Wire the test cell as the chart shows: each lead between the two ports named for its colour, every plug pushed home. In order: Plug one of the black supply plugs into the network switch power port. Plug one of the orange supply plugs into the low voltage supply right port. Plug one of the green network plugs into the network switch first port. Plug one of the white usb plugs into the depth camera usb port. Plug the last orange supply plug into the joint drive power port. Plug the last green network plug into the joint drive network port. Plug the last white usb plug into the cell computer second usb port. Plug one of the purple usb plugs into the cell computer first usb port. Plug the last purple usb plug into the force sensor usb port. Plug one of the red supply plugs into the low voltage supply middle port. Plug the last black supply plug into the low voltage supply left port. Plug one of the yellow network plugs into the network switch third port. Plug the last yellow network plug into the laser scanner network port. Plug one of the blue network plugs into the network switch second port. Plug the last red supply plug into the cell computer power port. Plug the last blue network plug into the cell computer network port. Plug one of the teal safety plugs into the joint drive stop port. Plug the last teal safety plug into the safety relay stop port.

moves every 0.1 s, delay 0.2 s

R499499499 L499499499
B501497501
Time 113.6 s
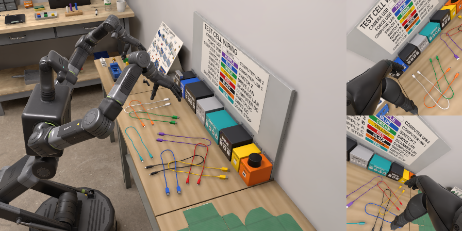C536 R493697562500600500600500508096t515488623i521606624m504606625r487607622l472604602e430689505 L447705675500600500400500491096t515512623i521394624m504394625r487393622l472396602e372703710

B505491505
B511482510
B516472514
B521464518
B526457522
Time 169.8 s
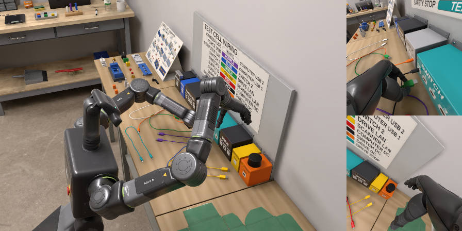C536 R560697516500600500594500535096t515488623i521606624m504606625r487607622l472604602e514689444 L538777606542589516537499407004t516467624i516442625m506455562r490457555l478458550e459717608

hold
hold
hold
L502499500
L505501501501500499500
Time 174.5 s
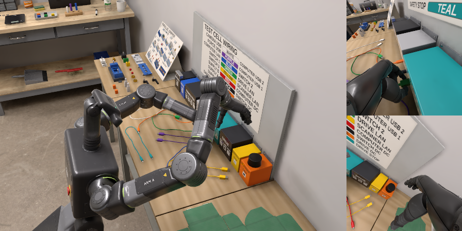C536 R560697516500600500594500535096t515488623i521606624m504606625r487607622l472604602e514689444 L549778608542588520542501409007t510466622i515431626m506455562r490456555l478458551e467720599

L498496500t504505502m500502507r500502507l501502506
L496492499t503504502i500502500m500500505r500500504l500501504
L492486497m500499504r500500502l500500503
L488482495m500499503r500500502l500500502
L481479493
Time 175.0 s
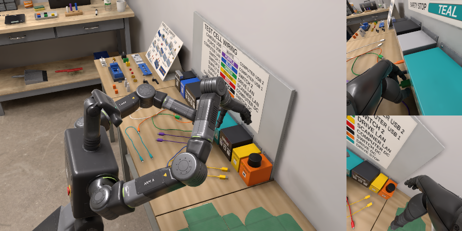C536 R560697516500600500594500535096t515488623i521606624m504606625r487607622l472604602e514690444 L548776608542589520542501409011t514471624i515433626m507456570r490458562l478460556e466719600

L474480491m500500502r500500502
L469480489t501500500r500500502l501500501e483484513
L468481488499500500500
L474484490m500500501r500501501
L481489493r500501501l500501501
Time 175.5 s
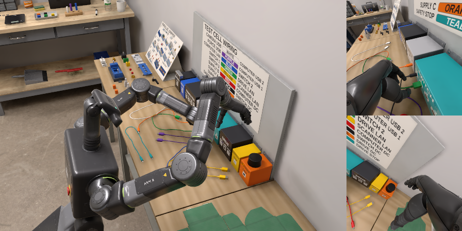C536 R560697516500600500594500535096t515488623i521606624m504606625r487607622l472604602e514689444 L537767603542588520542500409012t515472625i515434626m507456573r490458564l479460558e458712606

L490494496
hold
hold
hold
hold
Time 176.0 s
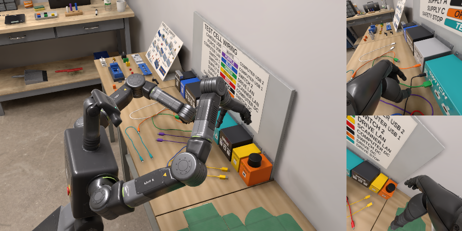C536 R560697516500600500594500535096t515488623i521606624m504606625r487607622l472604602e514690444 L531764601542589519542500409012t515472625i515434626m507456574r490459566l478461560e456710608

B500505500
B500513500
B500522500
B501532500
B501541500
B501548500
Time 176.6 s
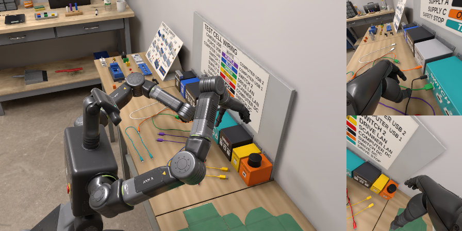C536 R558697521500600501594500535096t515488623i521606624m504606625r487607622l472604602e511689452 L529763607542589520542500409012t515472625i515434626m507456574r490459566l478461560e453710617

B501554500
B501559500
L499499500 B501562500
B501565500
B502566500
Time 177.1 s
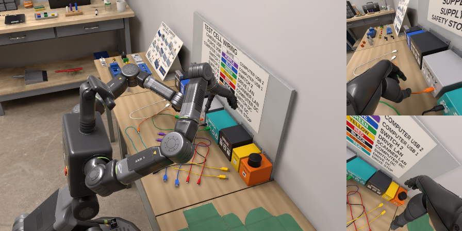C536 R548697549500600500594500535096t515488623i521606624m504606625r487607622l472604602e501689480 L519763634542589519542500409012t515472625i515434626m507456574r490459566l478461560e443710644

B502566500
B501564500
B501561500
B501556500
B501551500
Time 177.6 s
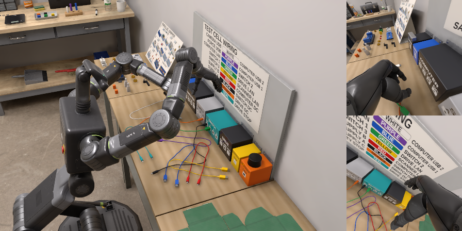C536 R536697582500600500594500535096t515488623i521606624m504606625r487607622l472604602e489690512 L508764667542589519542500409012t515472625i515434626m507456574r490459566l478461560e431710677

B501544500
B501537500
B500529500
B500520500
B500509500
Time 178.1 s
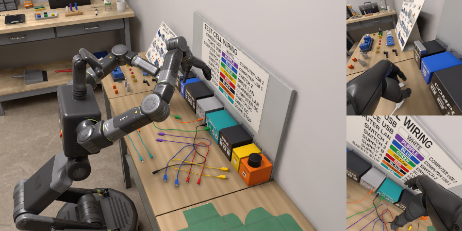C536 R528697605500600500594500535096t515488623i521606624m504606625r487607622l472604602e482690533 L499764690542589519542500409012t515472625i515434626m507456574r490459566l478461560e424710698

hold
hold
hold
hold
hold
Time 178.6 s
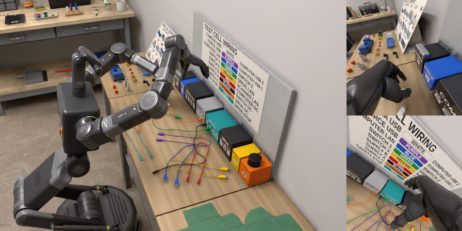C536 R527697607500600500594500535096t515488623i521606624m504606625r487607622l472604602e481690536 L498763692542589519542500409012t515472625i515434626m507456574r490459566l478461560e423710700

hold
hold
hold
Lt500501500
Lt500506501i500494501
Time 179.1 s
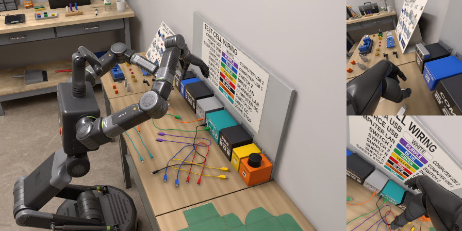C536 R527697608500600500594500535096t515488623i521606624m504606625r487607622l472604602e481689536 L498764693542589519542500409012t515472625i515434626m507456574r490459566l478461560e423710700

Lt499518502i499480502
Lt500531501i500469500
Lt500533498i500469497
Lt501524497i501480496
hold
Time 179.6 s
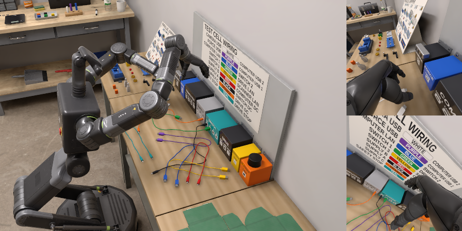C536 R527697608500600500594500535096t515488623i521606624m504606625r487607622l472604602e481689536 L498764693542589519542500409048t515495627i514408627m507456574r490459566l478461560e423710700

hold
hold
L498500500t500497501i500503501
L497501500499501501500t500491502i500508502
L495502500499502503500t500489501i500512501
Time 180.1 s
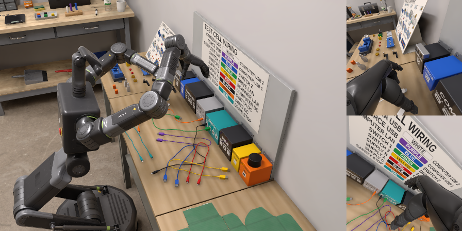C536 R527697608500600500594500535096t515488623i521606624m504606625r487607622l472604602e481689536 L498764693542589519542500409072t515512623i515394624m507456574r490459566l478461560e423710700

L494503500499503504500t500488500i500514497
L493503500499503504500t500491497i500511493
L493504500498503504500t500491492i500511486
L493504500498503504500t500488485i501511486
L493504500498503504500t500490485i501511490
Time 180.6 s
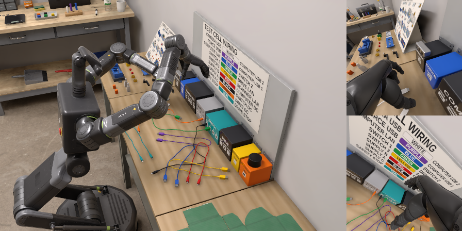C536 R527697608500600500594500535096t515488623i521606624m504606625r487607622l472604602e481690536 L496765693538591516538500408046t516496623i515414620m507456574r490459566l478461560e421711702

L493504500498503504500t501489490i502510496
L494504500499503504500t501489495i501509499
L494504500499503504500t501490498
L493504500499503504500t500500499i500504499
L493504500498503504500t500495498i501510496m500500498r500500498l501499498
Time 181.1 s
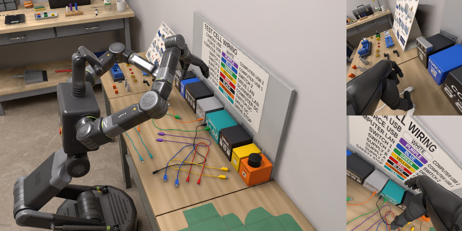C536 R527697608500600500594500535096t515488623i521606624m504606625r487607622l472604602e481690536 L493768693533594512534500406020t517478607i517431608m507456574r490459566l478461560e420712704

L493504499499503504500t500501500i500501500m499500500r500500501l501500500
L494503499499503504500t501498500i500498501r500500501
L494503500499503504500t500499501i499495502m500500501l500500501
L493504500499503504500
L493504500499503504500t500499500
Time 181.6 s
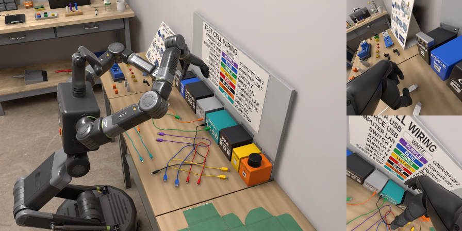C536 R527697608500600500594500535096t515488623i521606624m504606625r487607622l472604602e481690536 L490771693527596508529500404015t517475606i518434608m506456574r490460566l479461559e418712705

L493504500499503504500
L494504500499503504500
L494504499499503504500
L494503499499503504500
L493503499499503504500
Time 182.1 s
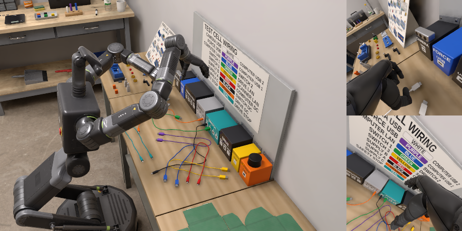C536 R527697608500600500594500535096t515488623i521606624m504606625r487607622l472604602e481690536 L486773693520598505524500403014t517474606i517433608m506456574r490459566l479461560e417713706

L493504500499502504500
L493504500499502505500
L494504500499503504500
L495503500500503503500
L496502500500502502500e500496499
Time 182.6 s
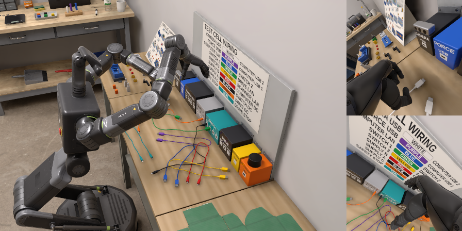C536 R527697608500600500594500535096t515488623i521606624m504606625r487607622l472604602e481690536 L483776693513599502519500402014t517474606i517433608m506456574r490459566l479461560e416714707

Le502498498
hold
hold
hold
hold
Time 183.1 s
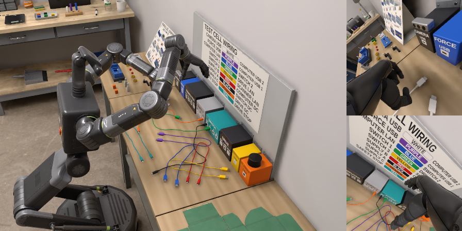C536 R527697608500600500594500535096t515488623i521606624m504606625r487607622l472604602e481689536 L482777693511599502517500401014t517474606i517433608m506456574r490459566l479461560e415713707

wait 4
L502503500
L505508500500501500500
L510516501500502500500
L514521502500502500500
L513523501500502500500
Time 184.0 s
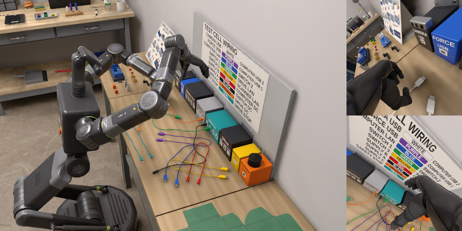C536 R527697608500600500594500535096t515488623i521606624m504606625r487607622l472604602e481689536 L484780694510599502516500401014t517474606i517433608m506456574r490459566l479461560e417715706

L510520500
L506515500
L503512500e505504497
L501508500
L500505500
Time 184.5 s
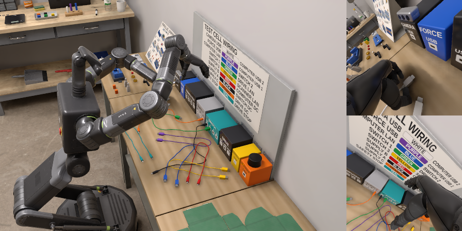C536 R527697608500600500594500535096t515488623i521606624m504606625r487607622l472604602e481689536 L489790694510599501514500401014t517474606i517433608m506456574r490459566l479461560e421720704

hold
L499500499
hold
Lt501495500i501505500
Lt500495500
Li500505500
Li500505500
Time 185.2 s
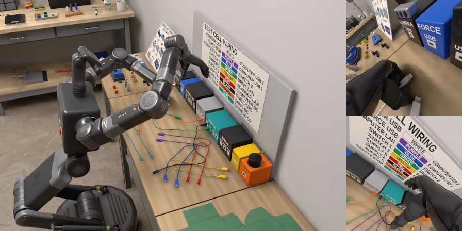C536 R527697608500600500594500535096t515488623i521606624m504606625r487607622l472604602e481690536 L489791694510599501514500401011t518471606i518435608m506456574r490459566l479461560e421721704

L500499500t500499500i500505500
Lt500501500i500501500
L500499499500501500500t501494497i501507496m500500499r500500499l500500499
Lt502485492i503514491m500500497r500500497l500500497
L499499500t503479488i504519487l501500497
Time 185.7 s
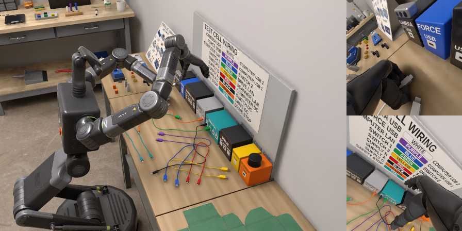C536 R527697608500600500594500535096t515488623i521606624m504606625r487607622l472604602e481690536 L489791695510599501514500401007t517470606i518440608m506456574r490459566l479461560e422721704

Li504518488m500500497r500500497
L499498500t503478487i504521487m500500497r500500497l501499498
L499496499m500500497l500500498
L499493499m500500497r500500497l500500498
L499488499m500500497r500500497l500500498
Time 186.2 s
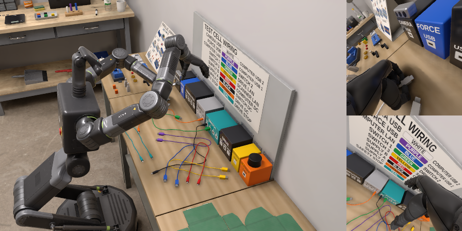C536 R527697608500600500594500535096t515488623i521606624m504606625r487607622l472604602e481690536 L489791695510599501513500401004t517467606i519440608m507456569r490460562l479460556e421721704

L499482499
L500475499i504521485m500500497r500499497l500499498
L499474500
L499477500
L499485499m500499498r499499499l500499499
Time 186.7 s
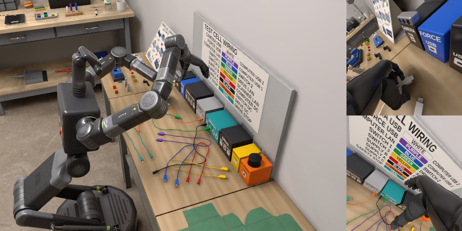C536 R527697608500600500594500535096t515488623i521606624m504606625r487607622l472604602e481690536 L489784695510599501513500401004t517467607i519440608m507456565r490459558l479460553e420717705

hold
hold
Lt504479486r500499499
hold
L499498501
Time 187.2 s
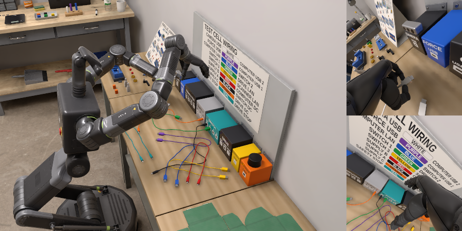C536 R527697608500600500594500535096t515488623i521606624m504606625r487607622l472604602e481690536 L489779694510599501513500401004t517467607i519440608m507455563r490458557l478459551e419715705

L498497509501498499500e496497502
L496496519501496497500e491498506
L493494533501494495500e484498511
L491494544502493494500
L493493549503493494500
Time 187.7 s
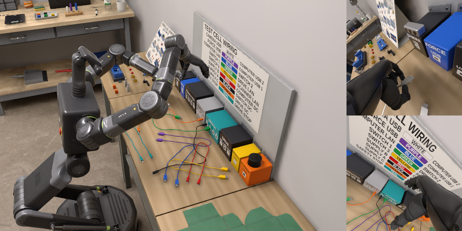C536 R527697608500600500594500535096t515488623i521606624m504606625r487607622l472604602e481690536 L489778699513599502517500401004t517467607i519440608m507455563r490457556l478459551e416715707

L497495545503493494500
L507500533502495496500
L516506520
L522509512501499499500e518505490
L523509509
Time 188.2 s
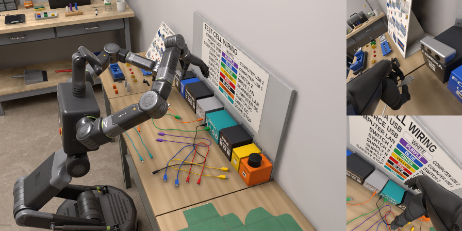C536 R527696608500600500594500535096t515488623i521606624m504606625r487607622l472604602e481690536 L489777720520598507527502404004t517467607i519440608m507455563r490457556l478459551e411717711

L519507506
L514505503
L507501502
hold
L499499499
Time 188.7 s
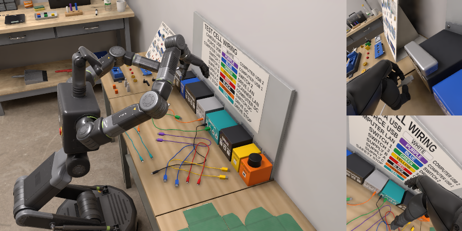C536 R527697608500600500594500535096t515488623i521606624m504606625r487607622l472604602e481690536 L498782724521598508528502404004t517467607i519440608m507455563r490457556l478459551e418719706

hold
hold
hold
L501499500499500503500
L503498500498499505500
L506498501497499508500
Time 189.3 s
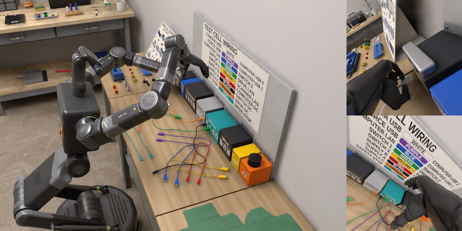C536 R527697608500600500594500535096t515488623i521606624m504606625r487607622l472604602e481690536 L498782724521597508528502404004t517467607i519440608m507455563r490457556l478459551e419720706

L507498502497499510500
L507499501497499508500
L506498501
L504499501
L503498501
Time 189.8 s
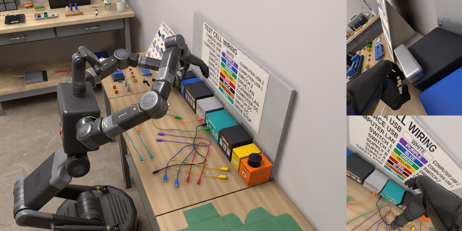C536 R527697608500600500594500535096t515488623i521606624m504606625r487607622l472604602e481690536 L501782725508600503529501404004t517467607i519440608m507455563r490457556l478459551e426721700

hold
hold
hold
hold
hold
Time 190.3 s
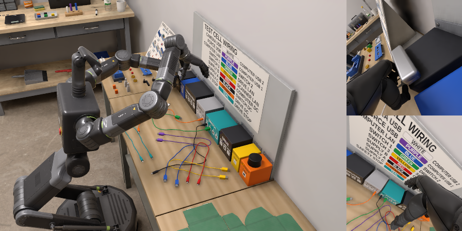C536 R527697608500600500594500535096t515488623i521606624m504606625r487607622l472604602e481690536 L502782725507600503529501404004t517467607i518440608m507455563r490457556l478459551e427721699

hold
L502498500501499500500
L504498500501498500500
L507498500500497499500
L508497501500496499500
